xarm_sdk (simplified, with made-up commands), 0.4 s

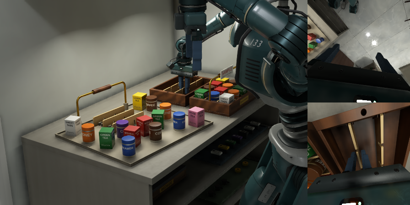R 247 -649 39, 0 0 -100, 78 -63 1, 17. L 334 269 437, 0 0 -100, 0 100 0, 110. Base. Camera 505 1489 776, -5 -94 -35, -100 7 -3
right.set_servo_cartesian([247.1, -649.4, 39.4, 179.7, 0.1, 51.2])
right.set_gripper_position(132)
left.set_servo_cartesian([334.3, 268.8, 436.6, -180.0, 0.0, -180.0])
left.set_gripper_position(850)
base.move(0.0, 0.0, 0.0)

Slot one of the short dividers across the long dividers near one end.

right.set_servo_cartesian([247.1, -649.3, 49.6, 179.7, -0.1, 51.2])
left.set_servo_cartesian([334.3, 268.9, 436.6, -180.0, 0.0, -180.0])
